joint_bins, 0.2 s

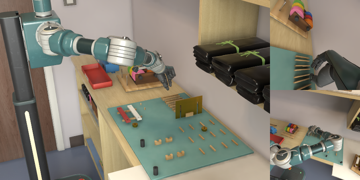R joints 93 54 -117 104 56 -23 11, 584 -150 118, 33 -11 -94, 55 83 9, 16, tips 15 30 124, 24 61 125, 6 61 125, -10 41 65, -21 39 59. Torso joints 711. Base. Camera -57 -1569 833, 28 86 -43, 94 -33 -4

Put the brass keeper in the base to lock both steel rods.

154 124 91 119 173 157 79 50 128 130 128 128 128 128 128 128 128 128 128 128 128 128 128 129 128 128 128
